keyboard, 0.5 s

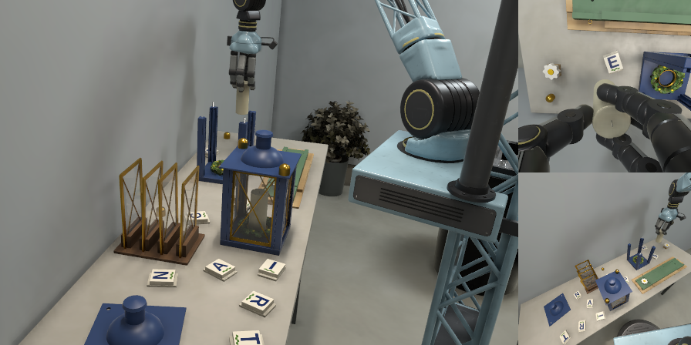R -26 385 1726, -1 100 0, -20 -1 -98, 37, tips 0 -24 175, 30 0 176, 0 36 179, -30 1 176. Camera 651, 3 38 92, 100 -7 0

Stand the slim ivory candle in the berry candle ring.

> a18 r3 s80 k1 x15
